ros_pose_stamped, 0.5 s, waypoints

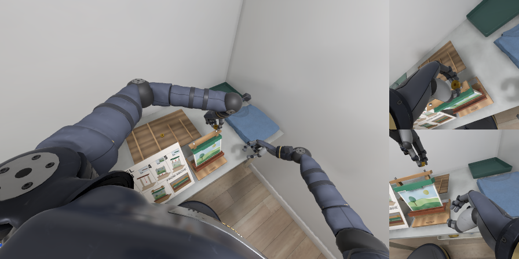R 499 -124 944, -44 62 -65, 82 58 0, 25, tips 16 27 124, 23 68 126, 7 67 125, -10 40 66, -22 39 60. L 521 72 1057, -12 -19 -97, -57 -79 22, 20, tips 15 -30 124, 24 -64 125, 6 -65 125, -10 -43 56, -22 -42 51. Base. Head 22 55. Camera 117 27 1587, 53 22 -82, 38 -93 0
right_pose: {position: {x: 0.4986, y: -0.1236, z: 0.9443}, orientation: {x: -0.417, y: -0.805, z: -0.193, w: 0.374}}
right_gripper: {position: 0.0254}
right_thumb: {thumb_x: 0.0155, thumb_y: 0.0269, thumb_z: 0.1243}
right_index: {index_x: 0.0234, index_y: 0.0675, index_z: 0.1257}
right_middle: {middle_x: 0.0066, middle_y: 0.0671, middle_z: 0.1252}
right_ring: {ring_x: -0.0101, ring_y: 0.0401, ring_z: 0.0656}
right_little: {little_x: -0.0215, little_y: 0.0393, little_z: 0.0598}
left_pose: {position: {x: 0.5211, y: 0.0718, z: 1.0572}, orientation: {x: 0.947, y: -0.302, z: -0.030, w: 0.109}}
left_gripper: {position: 0.0195}
left_thumb: {thumb_x: 0.0147, thumb_y: -0.0299, thumb_z: 0.1238}
left_index: {index_x: 0.0238, index_y: -0.0637, index_z: 0.1251}
left_middle: {middle_x: 0.0056, middle_y: -0.0651, middle_z: 0.1254}
left_ring: {ring_x: -0.0104, ring_y: -0.0430, ring_z: 0.0556}
left_little: {little_x: -0.0221, little_y: -0.0421, little_z: 0.0508}
base: {forward: 0.0000, left: 0.0000, turn_left: 0.000}
head: {pan: 0.385, tilt: 0.959}

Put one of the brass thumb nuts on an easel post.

right_pose: {position: {x: 0.4986, y: -0.1237, z: 0.9442}, orientation: {x: -0.417, y: -0.805, z: -0.193, w: 0.375}}
right_gripper: {position: 0.0253}
right_thumb: {thumb_x: 0.0156, thumb_y: 0.0269, thumb_z: 0.1243}
right_index: {index_x: 0.0234, index_y: 0.0676, index_z: 0.1257}
right_ring: {ring_x: -0.0101, ring_y: 0.0401, ring_z: 0.0658}
right_little: {little_x: -0.0213, little_y: 0.0393, little_z: 0.0598}
left_pose: {position: {x: 0.5192, y: 0.0697, z: 1.0524}, orientation: {x: 0.947, y: -0.302, z: -0.030, w: 0.109}}
left_gripper: {position: 0.0048}
left_thumb: {thumb_x: 0.0155, thumb_y: -0.0419, thumb_z: 0.1206}
left_index: {index_x: 0.0230, index_y: -0.0593, index_z: 0.1239}
left_middle: {middle_x: 0.0055, middle_y: -0.0580, middle_z: 0.1228}
left_ring: {ring_x: -0.0102, ring_y: -0.0425, ring_z: 0.0557}
left_little: {little_x: -0.0215, little_y: -0.0417, little_z: 0.0512}
head: {pan: 0.382, tilt: 0.960}
